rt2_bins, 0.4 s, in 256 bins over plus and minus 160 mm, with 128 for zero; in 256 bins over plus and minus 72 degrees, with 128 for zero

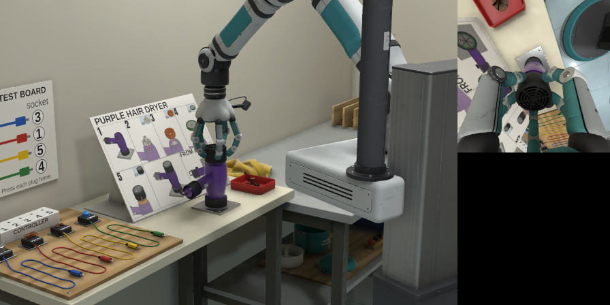R 631 85 162, 0 0 -100, -53 85 0, 55, tips 0 -35 146, 34 -11 146, 21 29 146, -21 28 146, -33 -11 146. Camera -1032 1162 706, 80 -54 -27, -56 -83 0

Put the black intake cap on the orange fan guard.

0 128 128 125 128 128 109 192 128 128 128 128 128 128 128 128 128 129 128 128 129 128 128
